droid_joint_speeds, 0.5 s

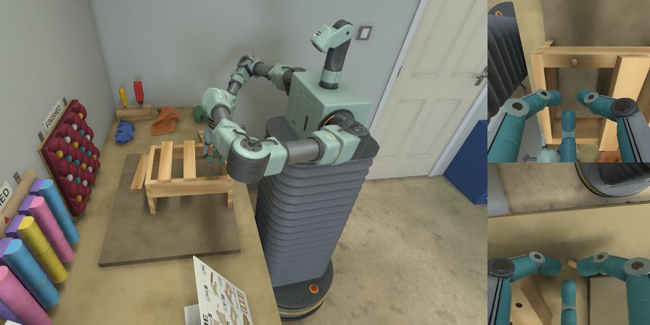R joints 68 75 -102 128 -140 80 165, 310 -360 22, 0 0 -100, 63 78 0, 21, tips 0 -18 133, 16 9 133, -16 9 133. L joints 98 20 -88 111 -115 105 83, 421 14 257, 0 -10 -100, 90 43 -5, 21, tips 0 21 148, 15 -9 147, -14 -9 146. Torso joints 427. Base. Camera 555 828 900, -22 -75 -63, -97 24 6

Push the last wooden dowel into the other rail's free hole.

[-0.07, -0.04, 0.00, -0.05, -0.03, -0.06, 0.06, 0.85, 0.000, 0.000, 0.000, 0.000, 0.000, 0.000, 0.000, 0.000, 0.000, -0.25, -0.32, 0.36, -0.30, 0.01, -0.40, 0.18, 0.87, 0.000, 0.000, 0.000, 0.000, 0.000, 0.000, 0.000, 0.000, 0.000, 0.000, 0.000, 0.000, 0.000]
